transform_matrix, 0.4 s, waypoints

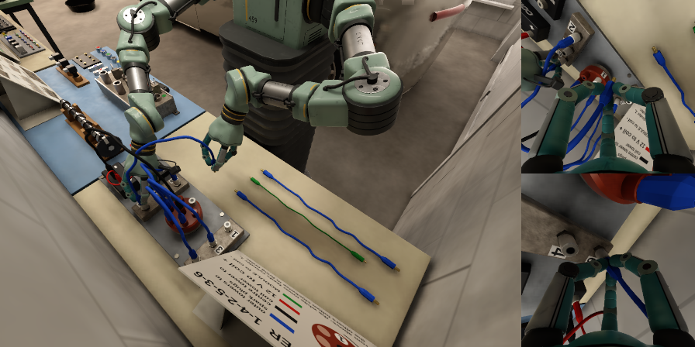R 679 35 911, 49 14 -86, 86 9 50, 10, tips 0 -9 144, 13 3 145, -11 12 145. L 485 156 992, 45 -10 -89, -87 19 -46, 11, tips 0 16 145, 12 -7 145, -9 -6 146. Base. Camera 733 536 1535, -46 -39 -80, -66 75 2
right matrix: -0.145 0.860 0.489 0.679 0.986 0.087 0.140 0.035 0.077 0.503 -0.861 0.911; gripper: 0.010; thumb: 0.000 -0.009 0.144; index: 0.013 0.003 0.145; middle: -0.011 0.012 0.145
left matrix: -0.210 -0.869 0.448 0.485 -0.978 0.185 -0.099 0.156 0.003 -0.459 -0.889 0.992; gripper: 0.011; thumb: 0.000 0.016 0.145; index: 0.012 -0.007 0.145; middle: -0.009 -0.006 0.146
base: 0.000 0.000 0.000

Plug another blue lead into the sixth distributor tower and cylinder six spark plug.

right matrix: -0.146 0.858 0.492 0.678 0.987 0.093 0.131 0.036 0.067 0.505 -0.861 0.907; gripper: 0.025; thumb: 0.000 -0.022 0.147; index: 0.019 0.011 0.147; middle: -0.018 0.012 0.147
left matrix: -0.209 -0.870 0.447 0.486 -0.978 0.186 -0.095 0.155 -0.001 -0.457 -0.890 0.992; gripper: 0.000; thumb: 0.001 0.005 0.140; index: -0.013 0.005 0.128; middle: 0.014 -0.001 0.133
